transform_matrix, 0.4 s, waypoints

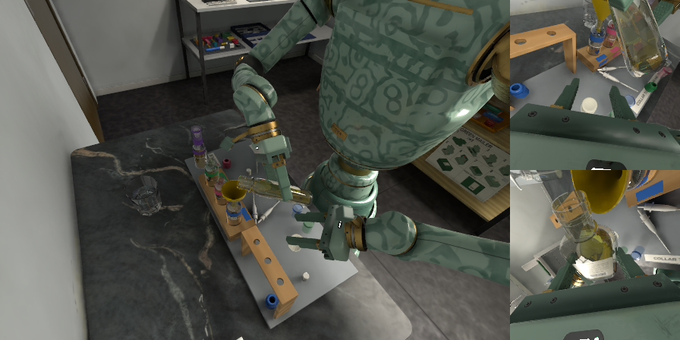R 413 107 165, 1 69 -72, -18 -71 -68, 72. L 394 168 85, 54 -67 -51, -78 -63 0, 56. Base. Camera 645 369 607, -35 -57 -74, -88 47 6
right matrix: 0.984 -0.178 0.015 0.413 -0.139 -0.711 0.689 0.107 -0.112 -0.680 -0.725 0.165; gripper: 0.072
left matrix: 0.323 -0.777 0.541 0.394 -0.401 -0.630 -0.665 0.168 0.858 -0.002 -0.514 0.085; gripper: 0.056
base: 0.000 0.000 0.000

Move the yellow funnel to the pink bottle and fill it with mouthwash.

right matrix: 0.968 -0.245 -0.053 0.412 -0.129 -0.671 0.730 0.107 -0.214 -0.700 -0.681 0.175; gripper: 0.064
left matrix: 0.322 -0.777 0.541 0.394 -0.401 -0.630 -0.665 0.168 0.858 -0.003 -0.514 0.085
